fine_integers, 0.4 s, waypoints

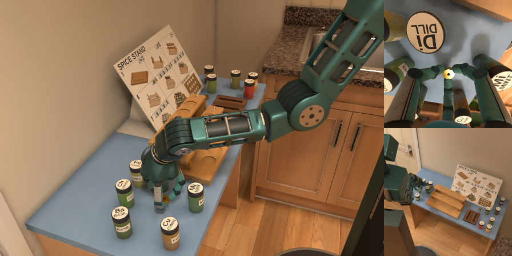R 547 30 41, 0 -1 -100, -81 59 -1, 21, tips 0 -18 152, 16 9 152, -17 10 152. Base. Camera 446 626 680, 3 -82 -57, -100 -2 -3
54684,3019,4123,14250,-27987,104,2062,0,-1756,15211,1632,943,15206,-1683,971,15184,0,0,0

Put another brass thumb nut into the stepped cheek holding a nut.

55085,-1913,10652,12280,-28830,29,499,0,-1034,14867,531,299,14652,-591,355,14660,-3,0,-5
